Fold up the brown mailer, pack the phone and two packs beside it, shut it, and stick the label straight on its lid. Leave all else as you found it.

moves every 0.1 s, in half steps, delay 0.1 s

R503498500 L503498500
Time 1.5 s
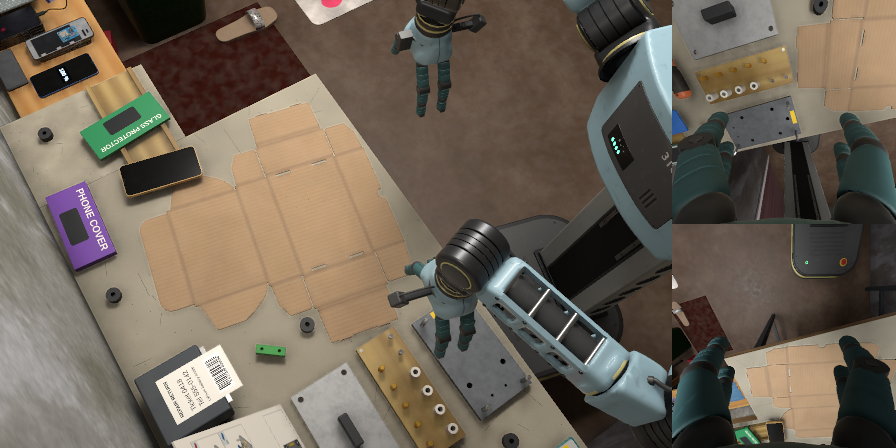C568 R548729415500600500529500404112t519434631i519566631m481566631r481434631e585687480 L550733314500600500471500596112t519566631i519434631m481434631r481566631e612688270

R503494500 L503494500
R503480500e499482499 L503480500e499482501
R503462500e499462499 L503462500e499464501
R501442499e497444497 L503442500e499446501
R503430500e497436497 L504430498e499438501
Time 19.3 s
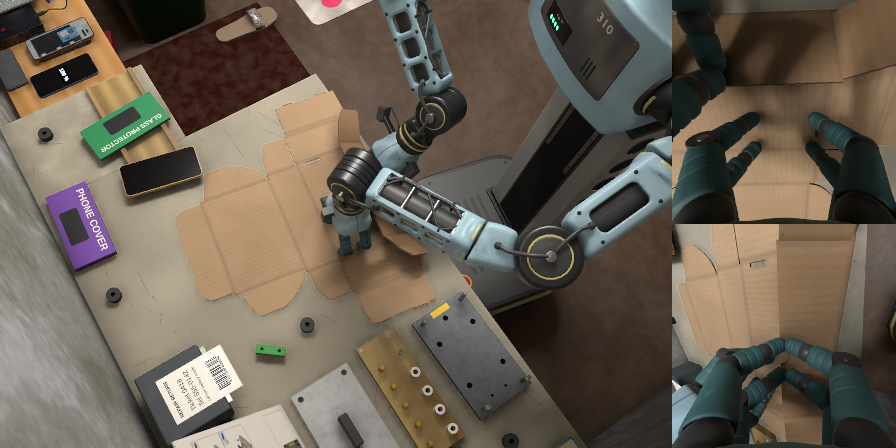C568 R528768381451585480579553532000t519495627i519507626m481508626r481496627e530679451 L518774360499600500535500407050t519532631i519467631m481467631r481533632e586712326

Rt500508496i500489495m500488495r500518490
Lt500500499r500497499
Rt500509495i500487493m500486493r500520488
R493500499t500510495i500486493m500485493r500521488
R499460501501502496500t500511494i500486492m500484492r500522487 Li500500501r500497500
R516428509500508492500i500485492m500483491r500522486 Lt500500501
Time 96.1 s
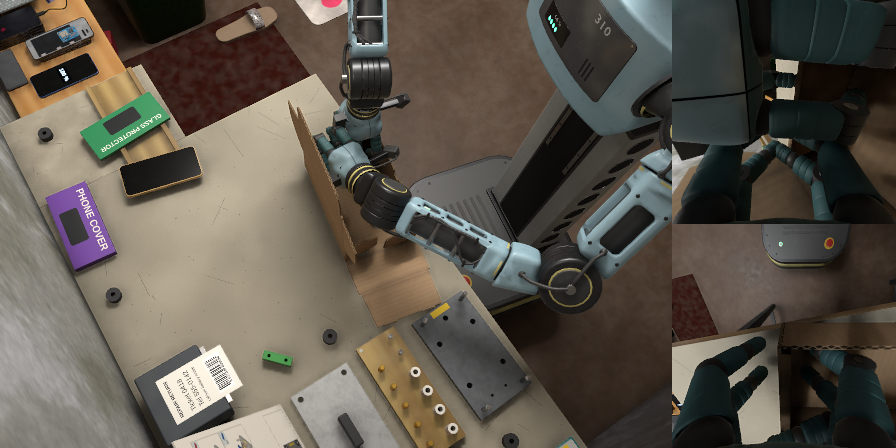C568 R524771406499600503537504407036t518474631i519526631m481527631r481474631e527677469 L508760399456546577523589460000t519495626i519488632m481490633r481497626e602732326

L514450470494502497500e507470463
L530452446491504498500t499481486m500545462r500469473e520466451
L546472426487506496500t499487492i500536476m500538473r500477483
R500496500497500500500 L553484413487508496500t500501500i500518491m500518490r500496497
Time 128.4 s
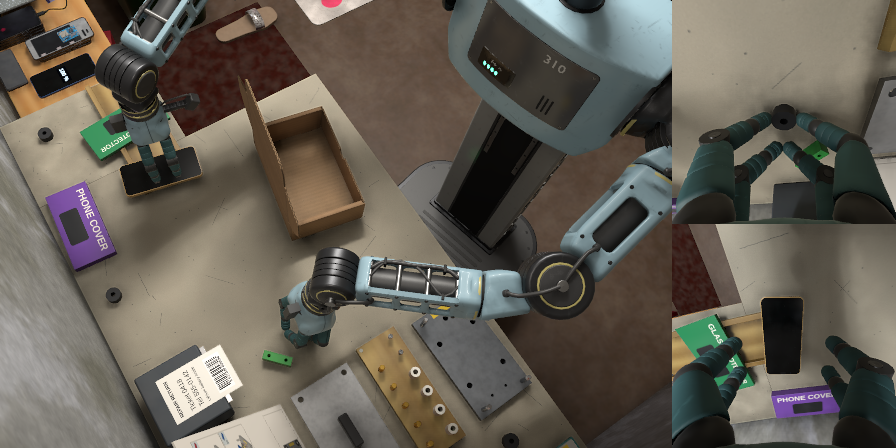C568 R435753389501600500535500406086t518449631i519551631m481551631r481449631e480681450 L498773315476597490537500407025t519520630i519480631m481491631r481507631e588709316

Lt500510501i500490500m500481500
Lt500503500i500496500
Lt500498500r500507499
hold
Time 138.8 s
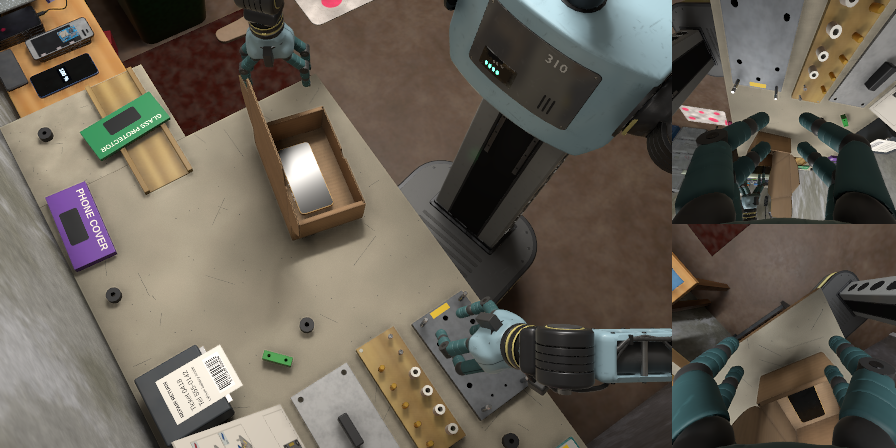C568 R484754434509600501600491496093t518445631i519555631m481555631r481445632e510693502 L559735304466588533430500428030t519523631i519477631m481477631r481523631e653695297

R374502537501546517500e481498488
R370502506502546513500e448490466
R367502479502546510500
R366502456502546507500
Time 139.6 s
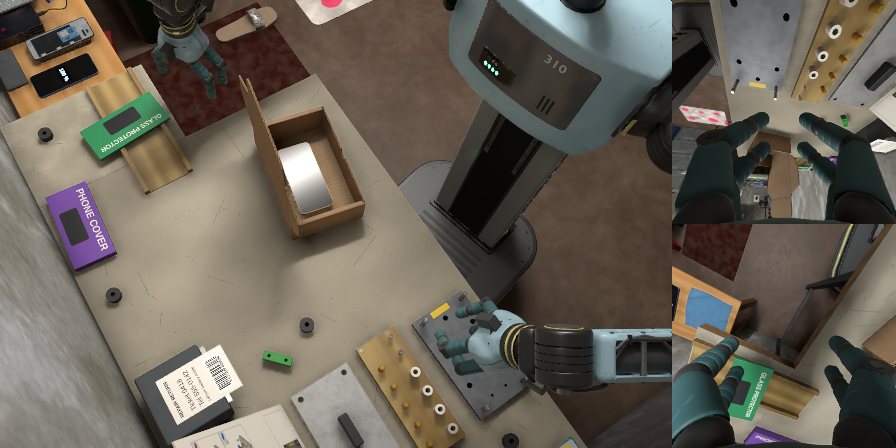C568 R443755430502600500586499448093t518445631i519555631m481555631r481445632e495687488 L559736304466588533430500428030t519523631i519477631m481477631r481523631e653695297

R370510438502546504500
R376528440500544506500
R390546445500540506500
R423544460499528504500
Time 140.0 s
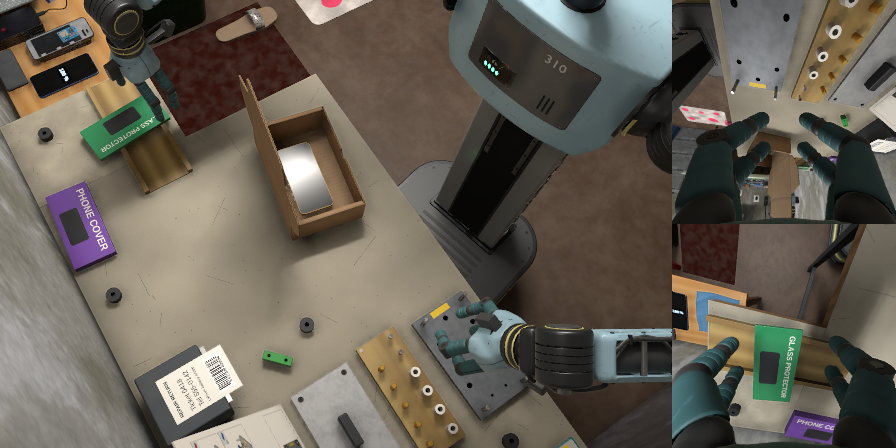C568 R423758421502600500571499429093t518445631i519555631m481555631r481445632e483683467 L559736304466588533430500428030t519523631i519477631m481477631r481523631e653695297

hold
hold
hold
hold
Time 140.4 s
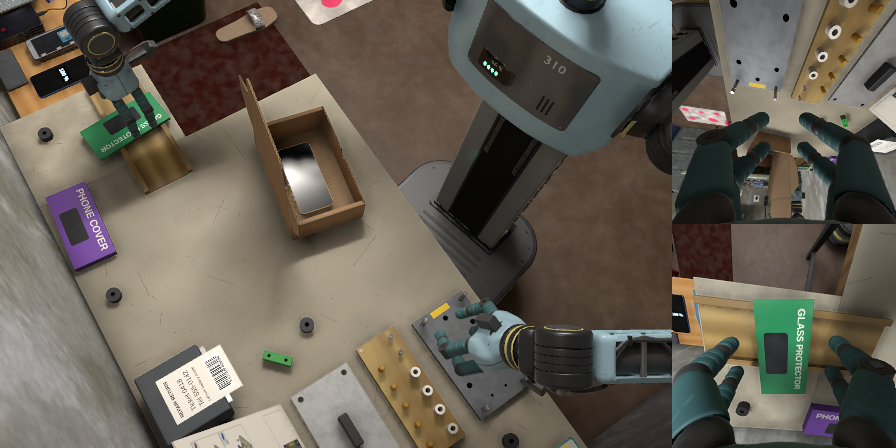C568 R416763417501600500564499423093t518445631i519555631m481555631r481445632e480687453 L559736304466588533430500428030t519523631i519477631m481477631r481523631e653695297

hold
R500522500501502501500t500505500i500496500m500496500r500504500
R500546500
R500560500501504501500i500496500m500496500
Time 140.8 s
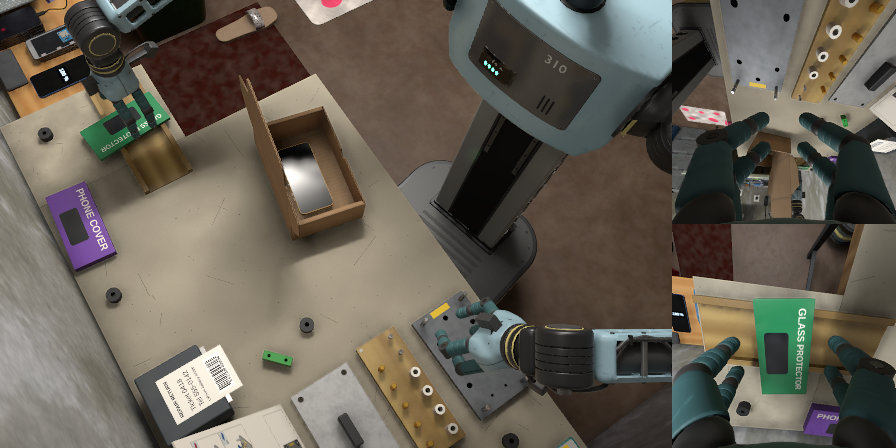C568 R415764417500600500563500423089t518448631i519553631m481553631r481447632e480687453 L559736304466588533430500428030t519523631i519477631m481477631r481523631e653695297

R500558500t500503500i500497500m500497500r500502500
R501540501t500506501i500491501m500491501r500508501
R503520500499500501500t500499500i500499500m500499500r500501500
Rt500498500
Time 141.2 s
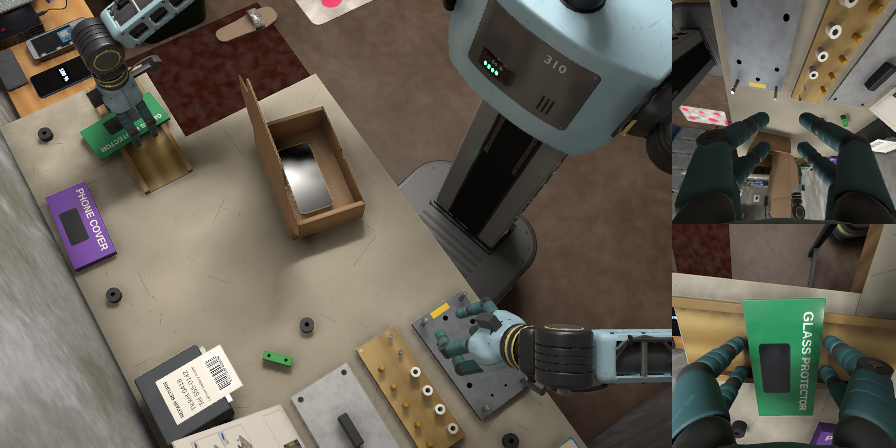C568 R415773416500600501562500422078t518453631i519547632m481547632r481452632e480692449 L559736304467588533430500428030t519523631i519477631m481477631r481523631e653695297

Rr500498499
hold
Rt500505500i500496500m500496500r500503500
Rr500504500
Rt500505500i500496500r500505500
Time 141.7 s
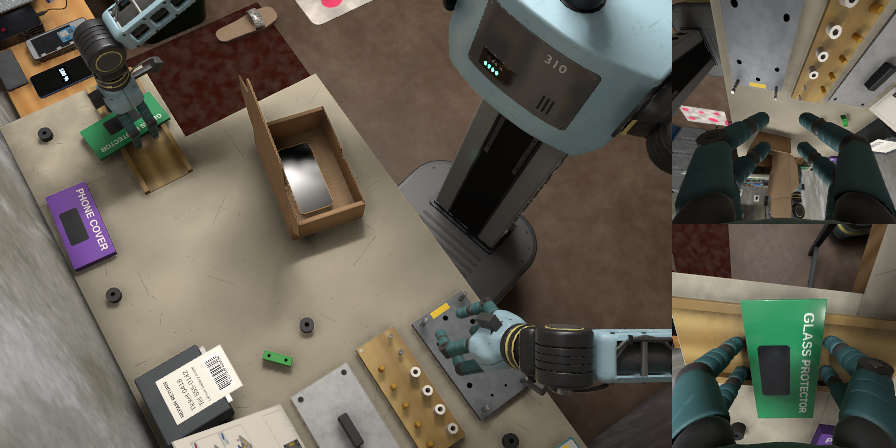C568 R415773416500600500562500422081t518451631i519549631m481549631r481451631e480692449 L559736304466588533430500428030t519523631i519477631m481477631r481523631e653695297

Rt500505500i500496500m500496500r500504500
Rt501500500i500496500m500496500r500504500
Rt500499500i500501500m500501500r500505500
Rt500501500i500499500m500499500r500501500
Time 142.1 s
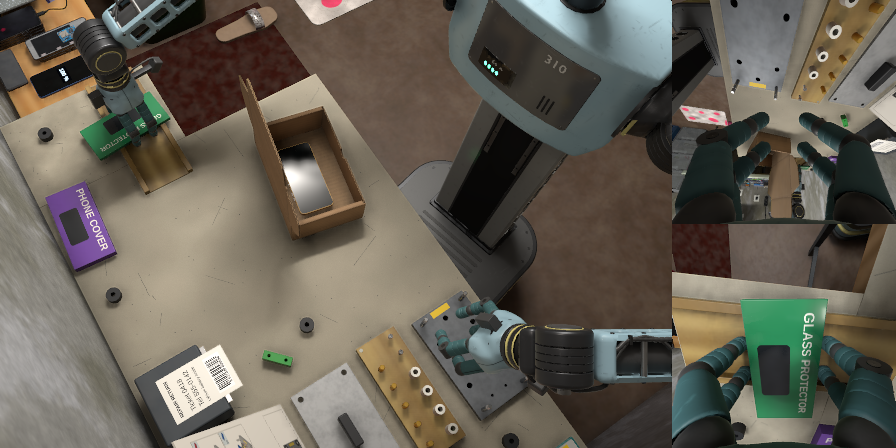C568 R415773416500600500562500422074t519455631i519545631m481545631r481455631e480692449 L559736304466588533430500428030t519523631i519477631m481477631r481523631e653695297

Rt500505500i500494500m500494500r500506500
Rt500509500i500487500m500487500r500511500
Rt500510499i500485499m500485499r500515499
hold
Rt500509500
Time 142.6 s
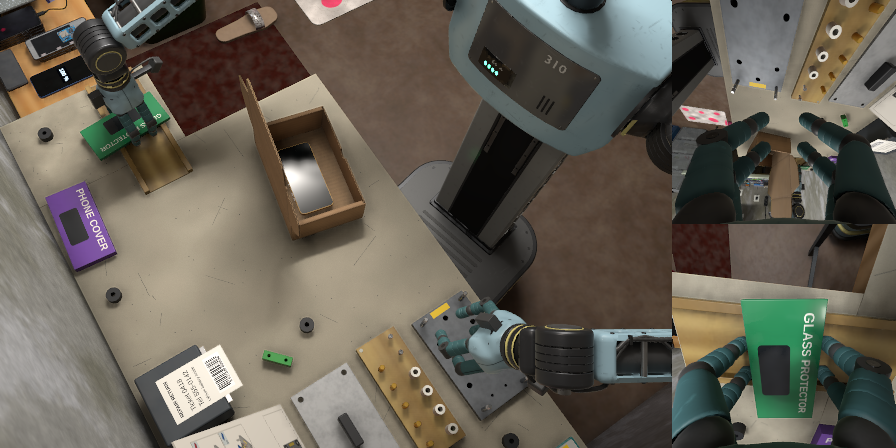C568 R415773416500600500562500422070t519457631i519544631m481544631r481457631e480692449 L559736304466588533430500428030t519523631i519477631m481477631r481523631e653695297

hold
Ri500486500
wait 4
R501496501
R501486501
R503470503
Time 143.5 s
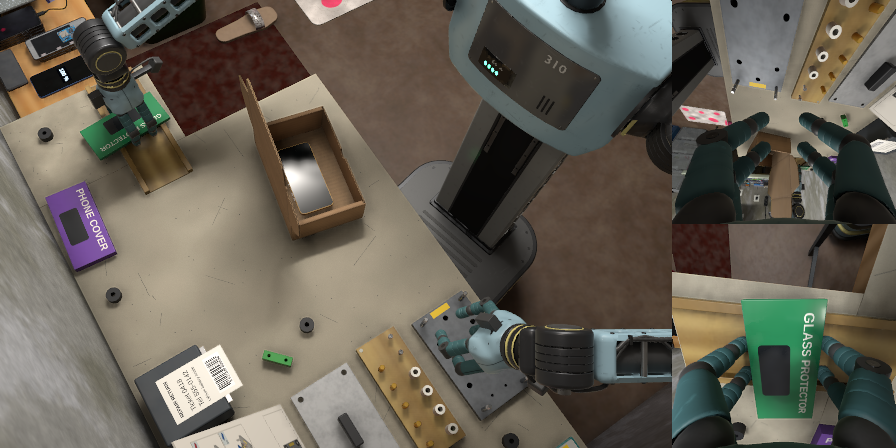C568 R415773416500600500562500422070t519458631i519544631m481544631r481458631e480692449 L559736304466588533430500428030t519523631i519477631m481477631r481523631e653695297

R506434503e500464521
R512404505500496500500e502450540
R536400517500488500500e512446570
R565418533500478500500e523456599
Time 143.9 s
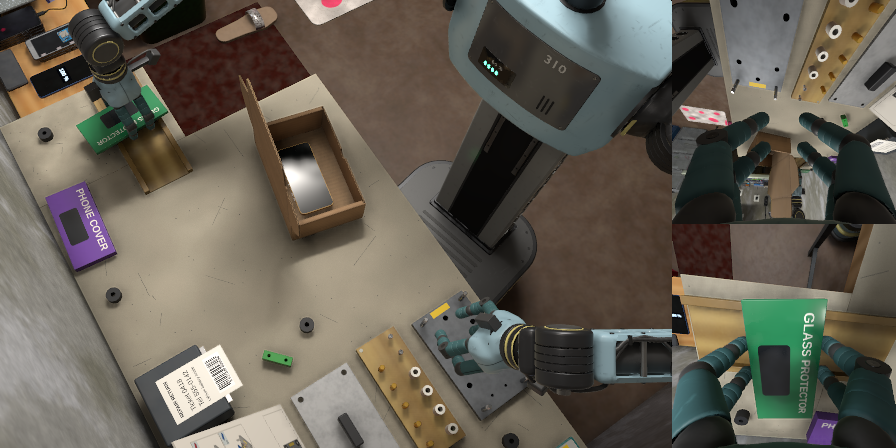C568 R415765417499600500563500422070t519458631i519544631m481544631r481458631e480688453 L559736304467588533430500428030t519523631i519477631m481477631r481523631e653695297

R598450547500466500500
R620474558501458499500
R634488563501454499500
R639492565500452497500
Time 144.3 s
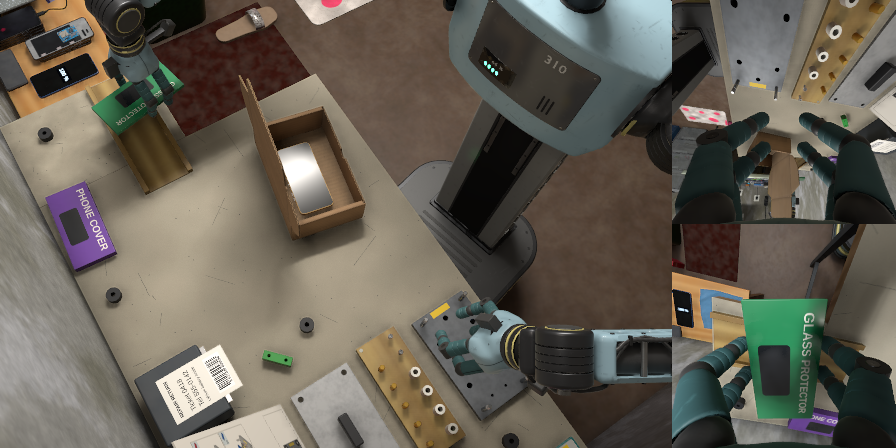C568 R427755423498600500573501432070t519458631i519544631m481544631r481458631e485682471 L559736304466588533430500428030t519523631i519477631m481477631r481523631e653695297

R639492565500452497500
R639494565500452497500
R639494562500452497500
R640496555501452496500e600542581
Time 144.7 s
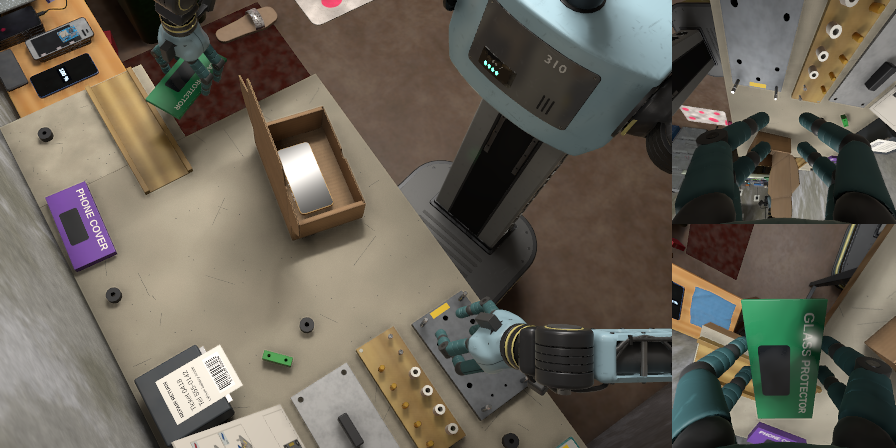C568 R448754433498600500588501453070t519458631i519544631m481544631r481458631e498688491 L559735304467588533430500428030t519523631i519477631m481477631r481523631e653695297

R638496536501452490500e583536557
R634496511501452484500
R631498481500454479500
R627500459500454476500
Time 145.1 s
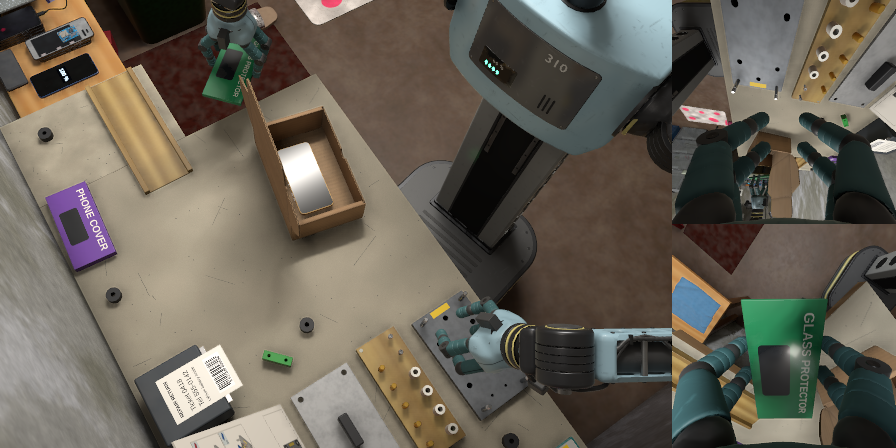C568 R469753440501600500597499477070t519458631i519544631m481544631r481458631e512694502 L559735304466588533430500428030t519523631i519477631m481477631r481523631e653695297

R615500437502456480500
R601500416501454487500
R583500397497454497500
R568500381495454506500
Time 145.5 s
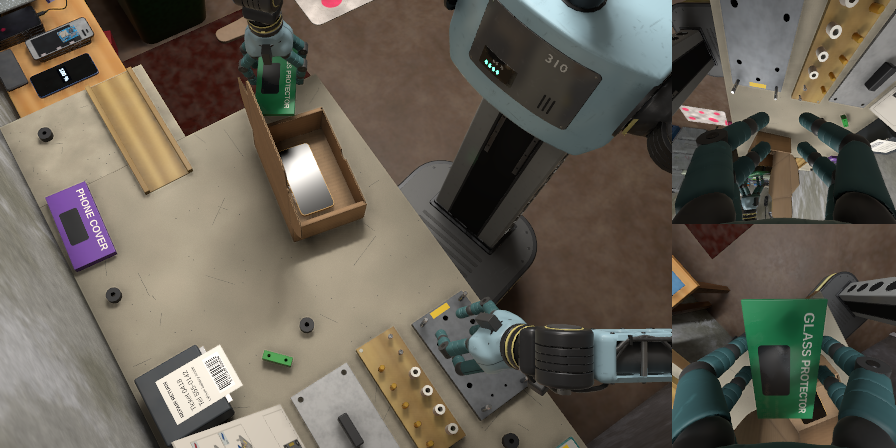C568 R487753431510599502599490501070t519458631i519544631m481544631r481458631e509693501 L559736304467588533430500428030t519523631i519477631m481477631r481523631e653695297

R558500369493454513500
R552502363492454517500
R542510359492464515500e400450354
R532516364493474510500e417454345
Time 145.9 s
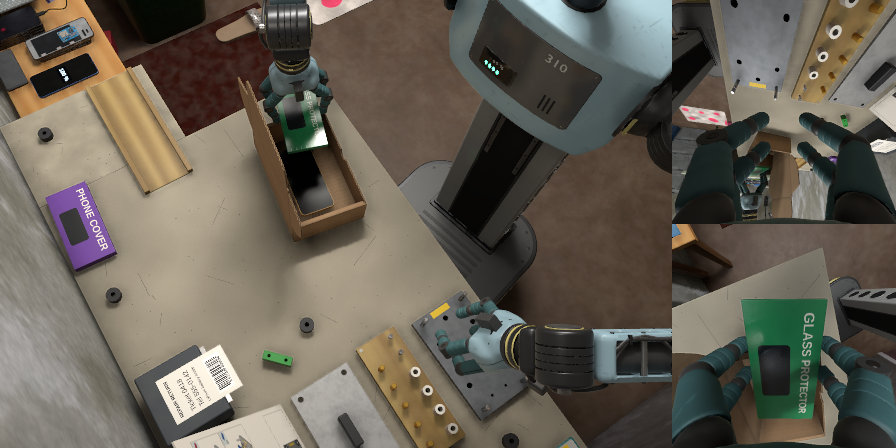C568 R496753412504600502597495525070t519458631i519544631m481544631r481458631e493687486 L559736304467588533430500428030t519523631i519477631m481477631r481523631e653695297

R520516399e445466379
R513510441496492502500
hold
hold
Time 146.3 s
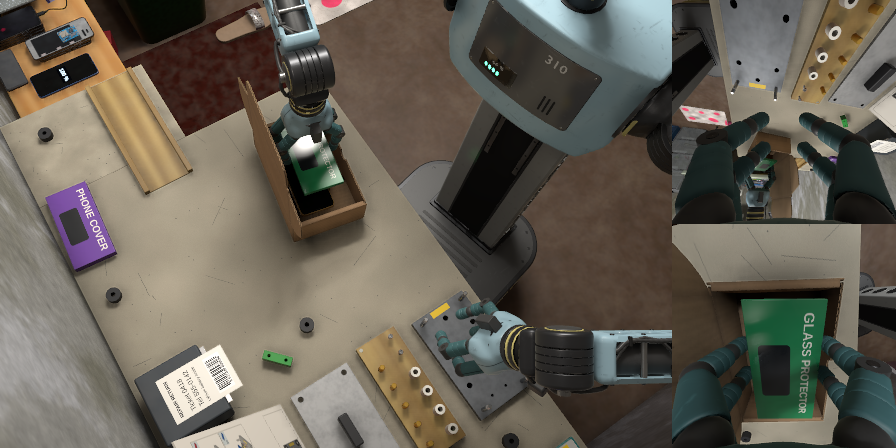C568 R500756394500600501593500536070t519458631i519544631m481544631r481458631e483681466 L559736304467588533430500428030t519523631i519477631m481477631r481523631e653695297

R501500501
hold
R500518497
R498548493
